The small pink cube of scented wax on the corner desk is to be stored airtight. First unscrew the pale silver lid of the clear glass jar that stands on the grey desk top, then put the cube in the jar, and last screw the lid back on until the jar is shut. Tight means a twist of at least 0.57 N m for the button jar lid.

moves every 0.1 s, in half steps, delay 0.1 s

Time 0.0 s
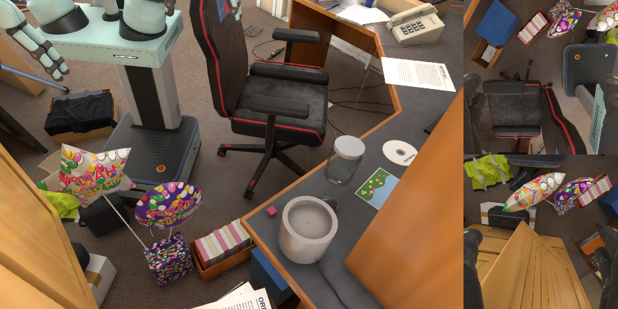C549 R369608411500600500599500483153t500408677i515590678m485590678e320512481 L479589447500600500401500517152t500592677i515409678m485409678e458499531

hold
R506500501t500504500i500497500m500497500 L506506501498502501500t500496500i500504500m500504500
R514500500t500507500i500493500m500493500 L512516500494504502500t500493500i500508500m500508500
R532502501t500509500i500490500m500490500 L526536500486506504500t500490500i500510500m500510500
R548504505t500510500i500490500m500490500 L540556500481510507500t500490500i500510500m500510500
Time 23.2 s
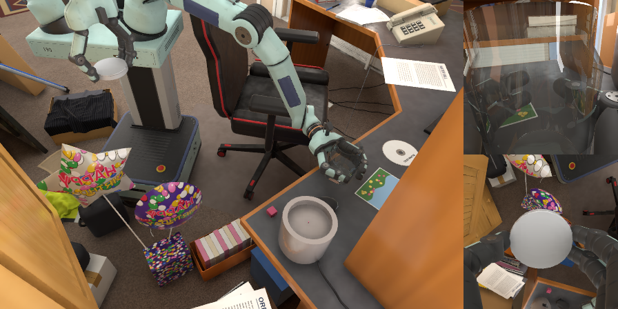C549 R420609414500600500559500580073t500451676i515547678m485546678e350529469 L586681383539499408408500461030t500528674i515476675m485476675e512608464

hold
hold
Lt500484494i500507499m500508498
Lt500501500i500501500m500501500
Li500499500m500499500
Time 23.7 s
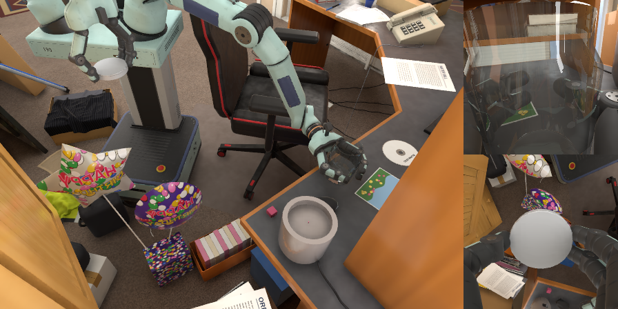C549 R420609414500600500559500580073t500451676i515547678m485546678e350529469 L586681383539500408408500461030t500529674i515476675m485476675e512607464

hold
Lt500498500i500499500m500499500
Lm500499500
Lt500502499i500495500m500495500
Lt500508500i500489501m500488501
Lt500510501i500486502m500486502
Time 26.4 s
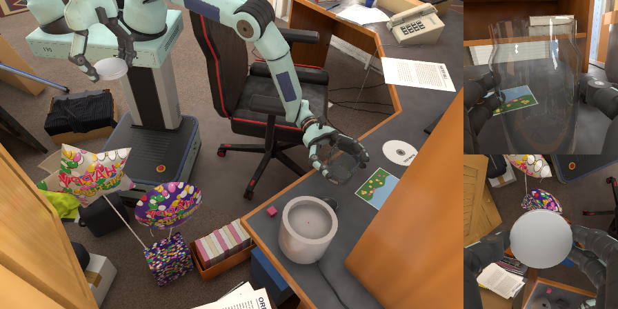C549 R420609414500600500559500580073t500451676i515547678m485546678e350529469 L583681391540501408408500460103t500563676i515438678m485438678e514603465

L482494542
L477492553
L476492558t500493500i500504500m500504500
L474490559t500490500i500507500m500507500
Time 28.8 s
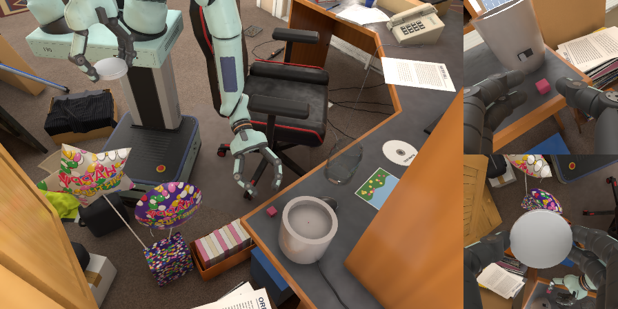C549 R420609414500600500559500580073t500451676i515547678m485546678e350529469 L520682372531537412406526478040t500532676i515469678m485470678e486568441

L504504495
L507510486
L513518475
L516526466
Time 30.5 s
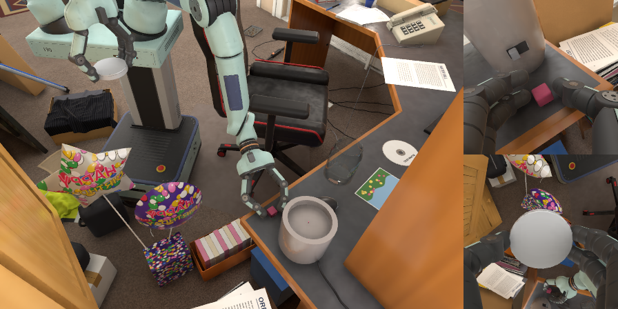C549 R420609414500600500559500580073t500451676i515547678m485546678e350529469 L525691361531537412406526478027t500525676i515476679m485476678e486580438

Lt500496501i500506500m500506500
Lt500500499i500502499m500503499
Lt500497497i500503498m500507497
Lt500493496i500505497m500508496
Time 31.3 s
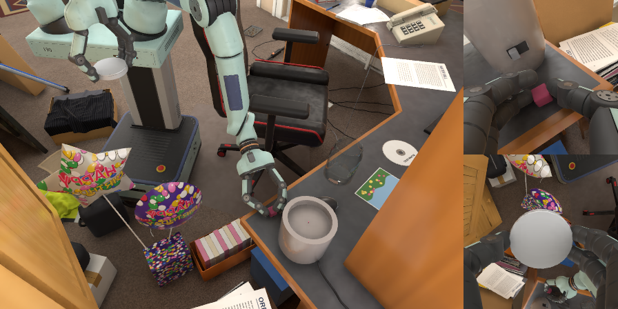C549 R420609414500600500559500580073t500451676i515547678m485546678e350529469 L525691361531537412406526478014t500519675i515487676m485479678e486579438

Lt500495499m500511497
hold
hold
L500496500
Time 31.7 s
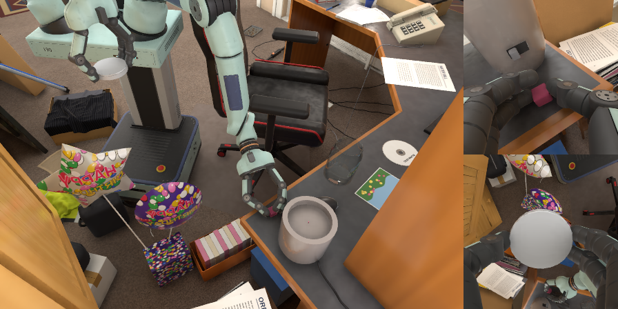C549 R420609414500600500559500580073t500451676i515547678m485546678e350529469 L525691361531537412406526478013t500519676i515488676m485479679e486579438

L501488502
L505474504t500494498i500501500m500511496
L511462510
L522446517e511448521
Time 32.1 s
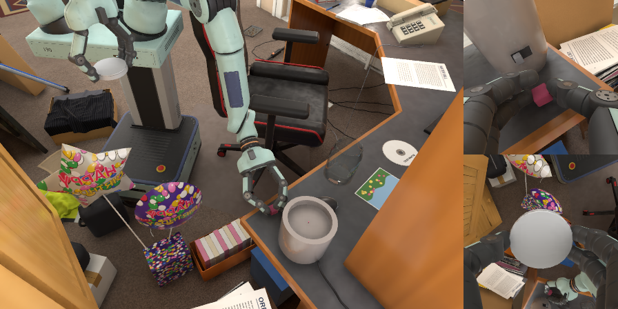C549 R420609414500600500559500580073t500451676i515547678m485546678e350529469 L526688361531537412406526478013t500519676i515488675m485479679e486577438

L535438525503498501500e518438531
L550430534
L559428541
L564424544500498500500
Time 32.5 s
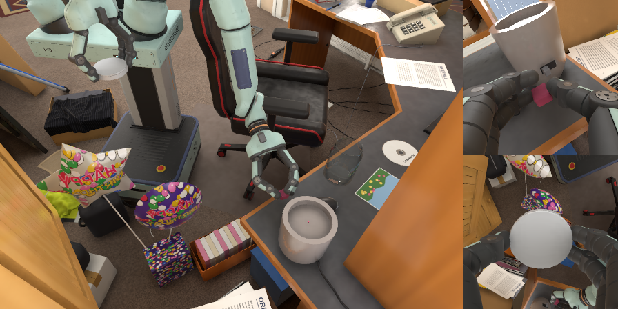C549 R420609414500600500559500580073t500451676i515547678m485546678e350529469 L534674367532538413406526477013t500519676i515488675m485479679e489565444

L562426546501496502500
L565426546
L564426544
L564426544502498499500
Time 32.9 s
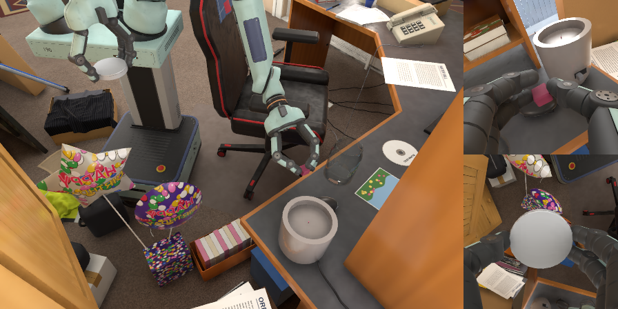C549 R420609414500600500559500580073t500451676i515547678m485546678e350529469 L546661375533539414406526476013t500519676i515488675m485479679e493552453

L564430544
L564442544501498502500e517464549
L568458547501498502500e521478544
L570476550e523494533
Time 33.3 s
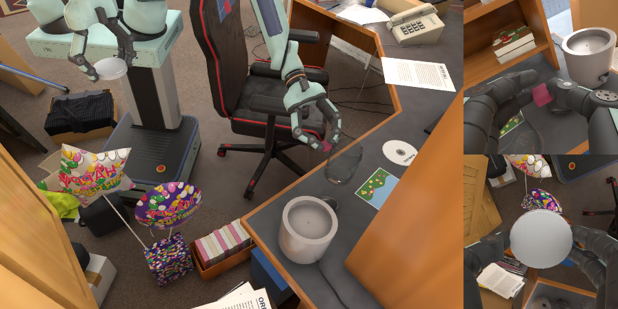C549 R420609414500600500559500580073t500451676i515547678m485546678e350529469 L561646385534540415407526475013t500519676i515488675m485479679e495543464

L569490548500498500500e525508524
L564500544
L555502538500498500500
L540502529
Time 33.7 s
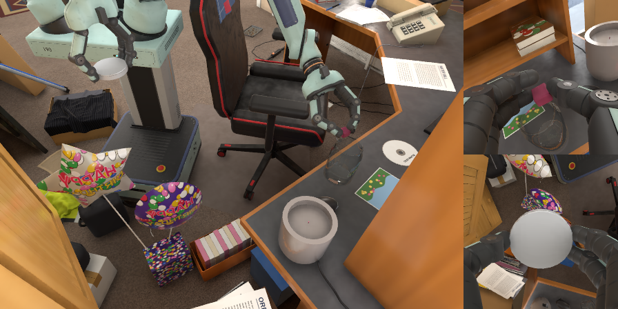C549 R420609414500600500559500580073t500451676i515547678m485546678e350529469 L575644395535540415407526474013t500519676i515488675m485479679e500543469

L526502519500498500500
hold
L505500504
hold
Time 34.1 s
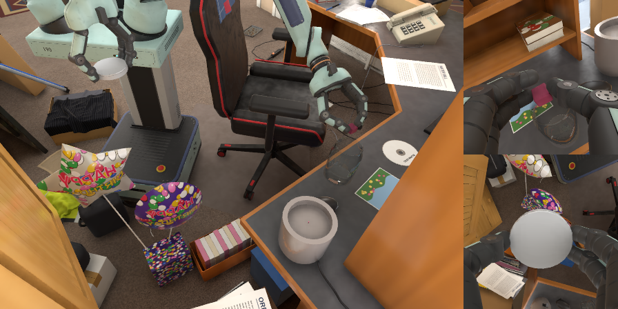C549 R420609414500600500559500580073t500451676i515547678m485546678e350529469 L579645398536540416407526473013t500519676i515488675m485479679e503545471

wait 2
L501506497
L501516494
L504530488
L507538486
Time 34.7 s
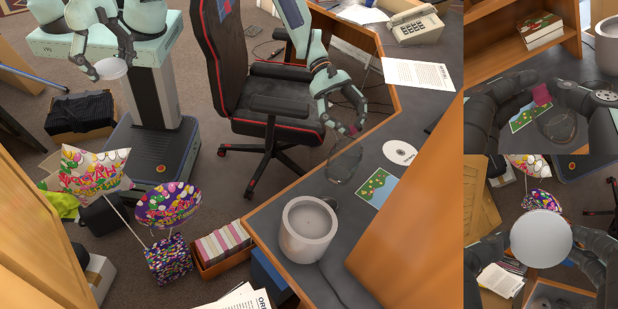C549 R420609414500600500559500580073t500451676i515547678m485546678e350529469 L579646398536540416407526473013t500519676i515488675m485479679e503547470

L506540487
L504536491
L502524496i500501500m500512495
L500514500t500496499m500509497
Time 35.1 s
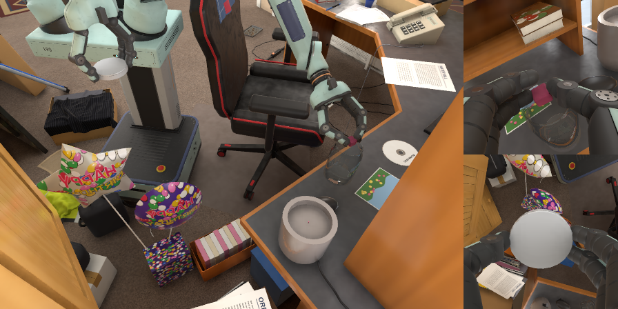C549 R420609414500600500559500580073t500451676i515547678m485546678e350529469 L581655395536540416407526473013t500519676i515488675m485479679e505554467

Lt500499500i500500501m500503499
L498502501t500501500i500499500m500499500
hold
Li500498500m500499500
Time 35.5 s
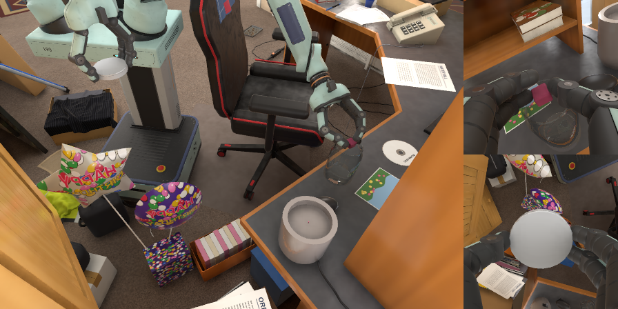C549 R420609414500600500559500580073t500451676i515547678m485546678e350529469 L581656395536540416407526473015t500521676i515489676m485478679e506555467

Lt500501500i500498500m500499500
Lt500503500i500496500m500497500
Lt500507500i500490501m500494500
Li500489502m500496499
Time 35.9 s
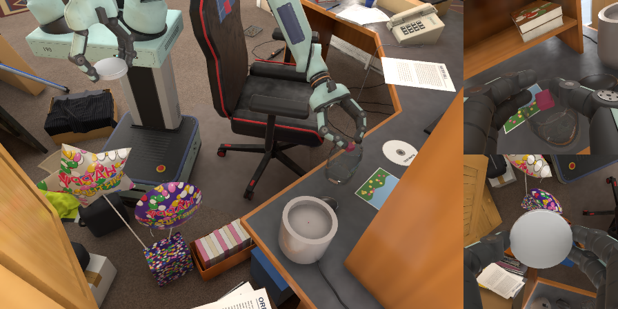C549 R420609414500600500559500580073t500451676i515547678m485546678e350529469 L581656395536540416407526473020t500523676i515485676m485476679e506555467

Li500491502m500499499
Li500495501
hold
Lt500501500i500498500
L498494501
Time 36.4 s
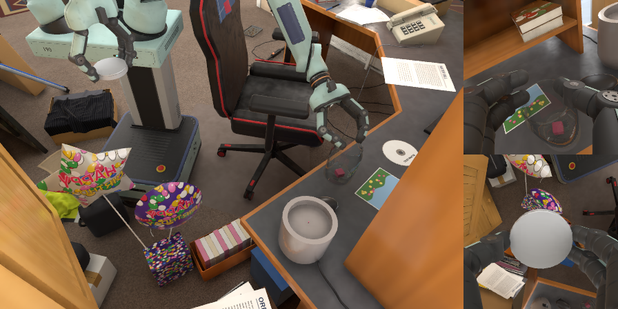C549 R420609414500600500559500580073t500451676i515547678m485546678e350529469 L581656395536540416407526473031t500528676i515475678m485473678e506555467

L498490504t500502500i500497500m500498500
L496484512497500499500t500505500i500494500m500495500
L492482524494500502500t500508500i500491500m500492500
L485488540486498504500t500510500i500490500m500490500
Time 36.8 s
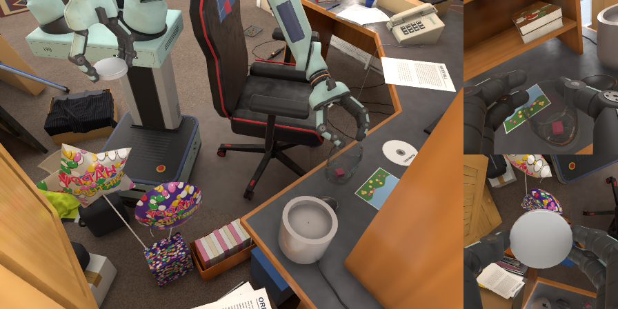C549 R420609414500600500559500580073t500451676i515547678m485546678e350529469 L580654396536540416407526473037t500530676i515471678m485471678e505554467

L479500556479498504500t500511500i500489500m500489500
L476522563470496505500t500511500i500489500m500488500
L477538560467496507500t500511500i500488500m500488500
L482554547464496507500t500511500i500488500m500488500
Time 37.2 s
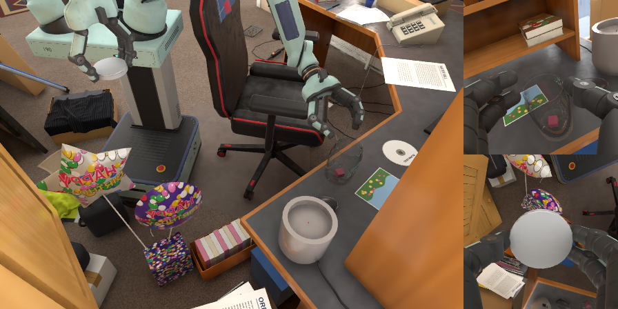C549 R420609414500600500559500580073t500451676i515547678m485546678e350529469 L576653406537529412407519468062t500543676i515459678m485459678e509555472

L488562534464496507500t500511500i500488500m500489500
L492566521467498507500t500511500i500489500m500489500
L496558512473498506500t500511500i500489500m500489500
L497542507479498504500t500509500i500491500m500491500
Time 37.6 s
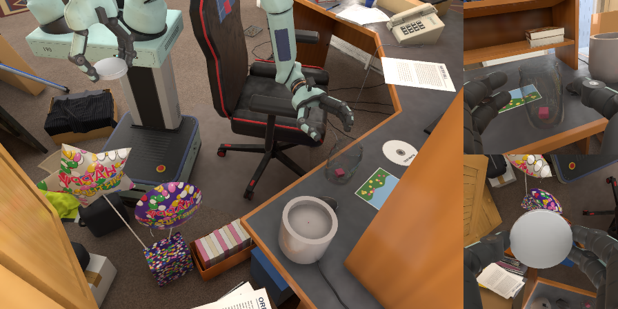C549 R420609414500600500559500580073t500451676i515547678m485546678e350529469 L573665413538509408408506462090t500557676i515444678m485444678e518574476

L499526506487498501500i500495500
L499514503
hold
L498500501498500501500
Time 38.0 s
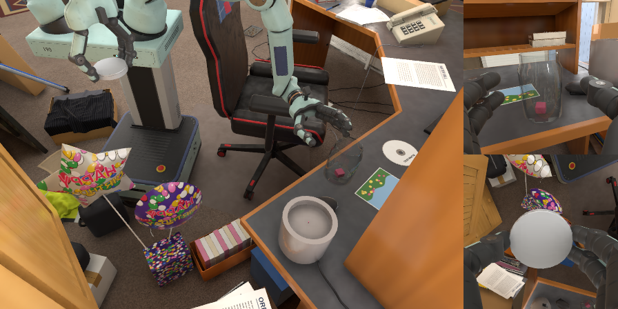C549 R420609414500600500559500580073t500451676i515547678m485546678e350529469 L573671414539500408408500461107t500566677i515436678m485436678e520586477

hold
L500500500500500500500
L502502496t500498500i500501500m500502500
L505506490
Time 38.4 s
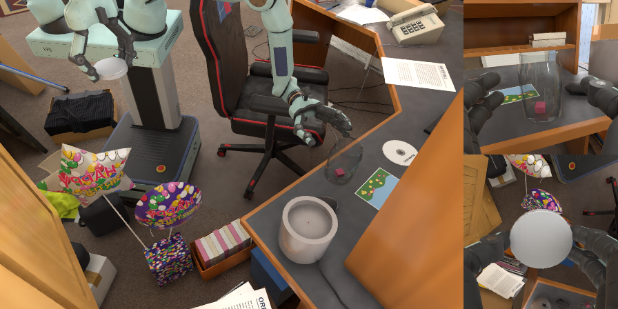C549 R420609414500600500559500580073t500451676i515547678m485546678e350529469 L573671414539500408408500461107t500566677i515436678m485436678e520586477

L509516477
L515526464i500501500
L519532455
L519534452
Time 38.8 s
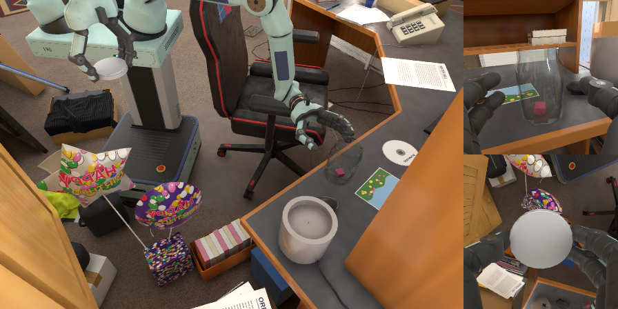C549 R420609414500600500559500580073t500451676i515547678m485546678e350529469 L575674410539500408408500461105t500564676i515437678m485437678e520590475

L519528452
L520522454
L519512455
L516506459
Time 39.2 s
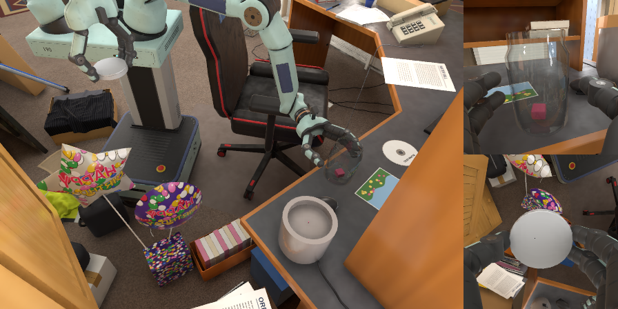C549 R420609414500600500559500580073t500451676i515547678m485546678e350529469 L579680400539499408408500461104t500564676i515437678m485437678e518599472

L517500463t500497500i500504500m500502500
L515500464t500493500i500507500m500506500
L513498465t500491500i500510500m500509500
L513498468t500491500i500511500m500511500
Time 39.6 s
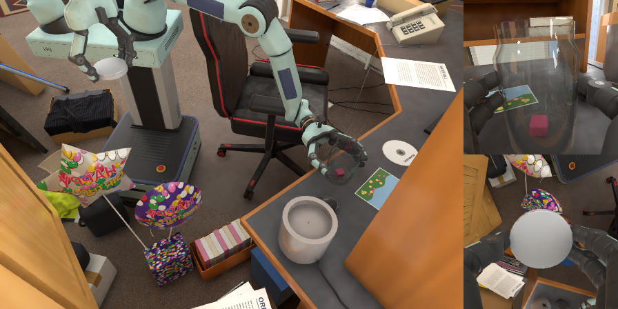C549 R420609414500600500559500580073t500451676i515547678m485546678e350529469 L583681391539500408408500461099t500561676i515441678m485440678e517603470

L513498473t500493500i500511500m500511500
L511500476t500495500i500511500m500511500
L509500480t500495500i500511500m500511500
L507498486t500492500i500511500m500512500
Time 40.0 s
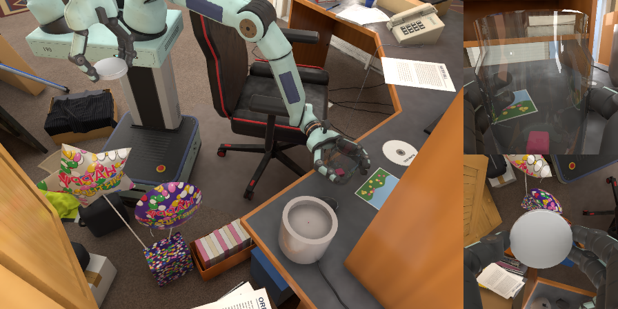C549 R420609414500600500559500580073t500451676i515547678m485546678e350529469 L585681385539500408408500461076t500552677i515454678m485453678e515605468

L504500491t500490500i500505500m500505500
L501500497t500489500i500504500m500505500
Lt500493499i500506499m500507499
Lt500499500i500501500m500502500
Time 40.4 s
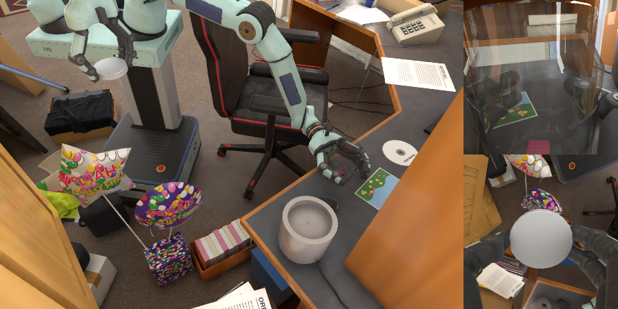C549 R420609414500600500559500580073t500451676i515547678m485546678e350529469 L586681383539500408408500461056t500541677i515463678m485462679e515607468

Lt500499500i500503500m500503500
Lt500496500i500504500m500505500
hold
Lt500496500i500504500m500505500
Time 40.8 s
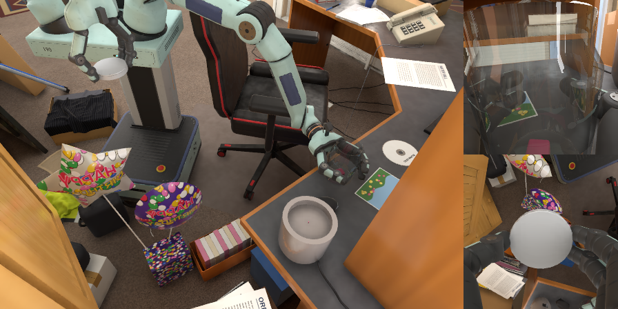C549 R420609414500600500559500580073t500451676i515547678m485546678e350529469 L586681383539500408408500461045t500536676i515468678m485469678e515607468

Lt500496500i500504500m500499500
Lt500501500i500504500
Lt500495499m500505499
Lt500483495i500511497m500515496
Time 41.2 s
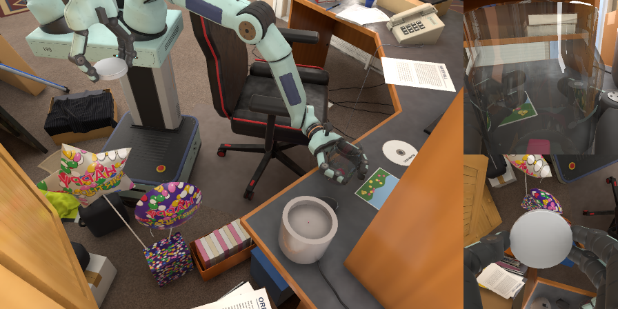C549 R420609414500600500559500580073t500451676i515547678m485546678e350529469 L586681383539500408408500461042t500535676i515472678m485469678e515607468

Lt500471490i500519494m500523493
Lt500470488i500521492m500521493
Li500517495m500517495
Lt500473489i500514496m500515496
Lt500473490
hold
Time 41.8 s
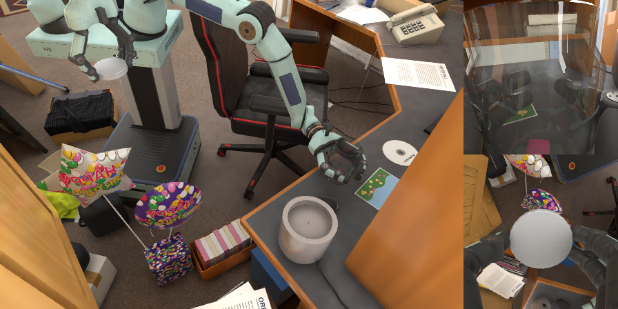C549 R420609414500600500559500580073t500451676i515547678m485546678e350529469 L586681383539500408408500461029t500530675i515478674m485479675e515607468

hold
L500492500
L498484501
L492470503500502500500
L481462503500506500500
L459460507500512500500
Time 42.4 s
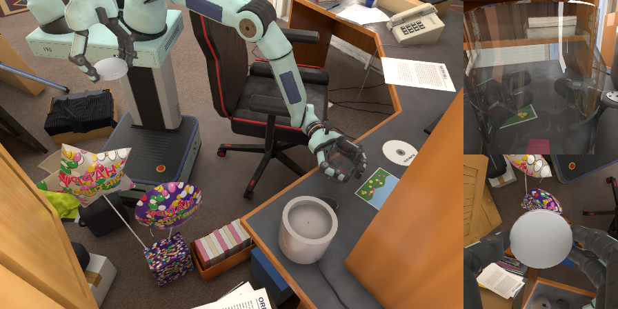C549 R420609414500600500559500580073t500451676i515547678m485546678e350529469 L586680383539500408408500461029t500530675i515478674m485479675e515603468

L438464511500518500500
L417470515500524500500
L403478519500528500500
L397482521500532500500
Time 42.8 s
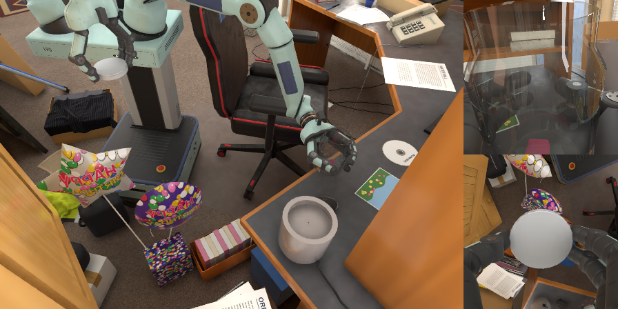C549 R420609414500600500559500580073t500451676i515547678m485546678e350529469 L573672385528500404404500472029t500530675i515478674m485479675e515593467

L396482519500532500500
L396482519500532500500
L395482517500532500500
L395482517500534500500
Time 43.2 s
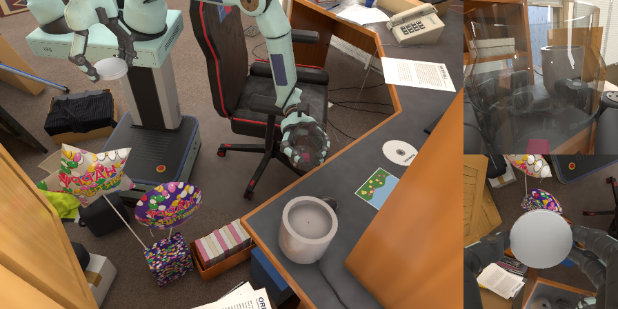C549 R420609414500600500559500580073t500451676i515547678m485546678e350529469 L551668389508500400400500492029t500530675i515478674m485479675e515585468

L395482517500534500500
L394484520500534500500
L394482520500532500500
L395482517500532500500
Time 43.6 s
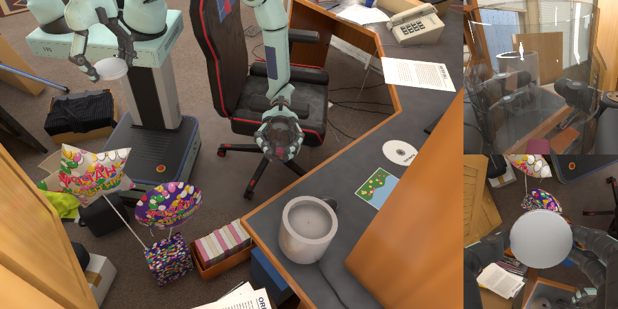C549 R420609414500600500559500580073t500451676i515547678m485546678e350529469 L532665392489500401401500511029t500530675i515478674m485479675e515579469

L395482517500532500500
L395484517500534500500t500472489i500513497m500514497
L393484519500534500500
L392482517500532500500
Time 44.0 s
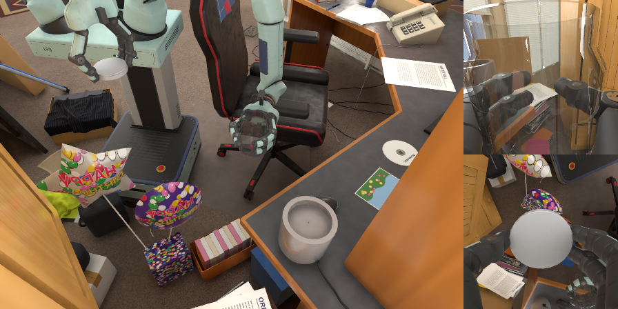C549 R420609414500600500559500580073t500451676i515547678m485546678e350529469 L507661396466500406406500534029t500529675i515478674m485479675e514574470

L392482517500532500500e484482482
L392482517500532500500
L394484516500532500500
L394482516500532500500
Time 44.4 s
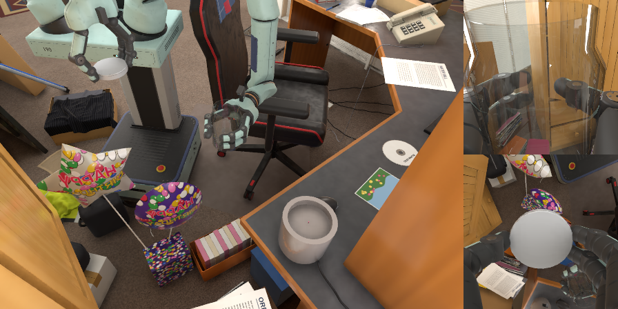C549 R420609414500600500559500580073t500451676i515547678m485546678e350529469 L484658400446500416416500554029t500529675i515478675m485478675e512570467

L394484516500534500500
L394482516499532498500
L394482516501532497500
L392482517502532499500e463480464
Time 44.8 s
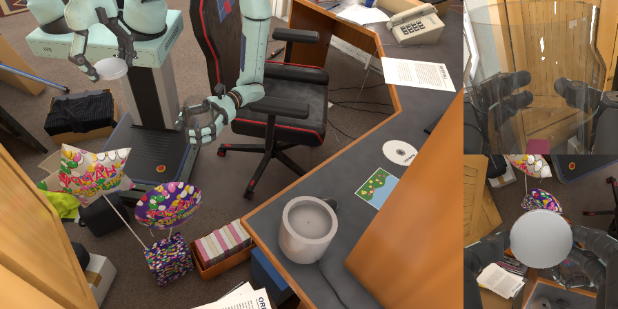C549 R420609414500600500559500580073t500451676i515547678m485546678e350529469 L462654403429499429429500571029t500529675i515478675m485478675e508566463

L394482516502532499500e462484463
R497504499501500497500 L394484516500530500500e462484463
R497510499501500494500 L394482516500530500500e460486464
R496520500502500492500 L392482517500532500500e455484463
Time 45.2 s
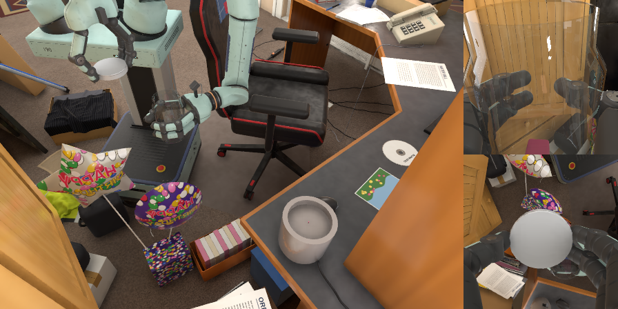C549 R420609414501600500559500580073t500451676i515547678m485546678e350529469 L439651406416500446446500584029t500529675i515478675m485478675e500563456

R492526498503500486500 L395482515501530497500e449482461
R492532498504500483500 L407484514501528497500
R490530499504500483500 L418486512502524499500
R494524502504500488500 L442490509500516500500
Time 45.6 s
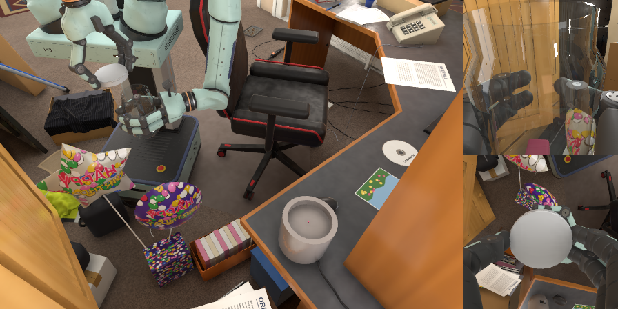C549 R419614414509600502559493580073t500451676i515547678m485546678e343529466 L417647410406500465465500594029t500529675i515478675m485478675e491560448

R497514499502500492500 L464492507500510500500
R500506500e486506490 L483496504
L494498502501502497500
hold
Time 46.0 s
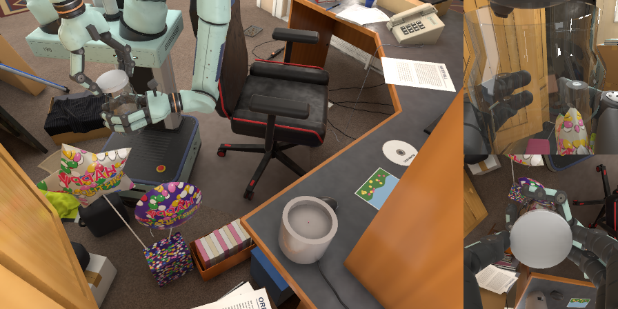C549 R418618414515599504558488580073t500451676i515547678m485546678e338530464 L409646411404499473473500596029t500529675i515478675m485478675e487559444

hold
hold
R501510502
R500522500
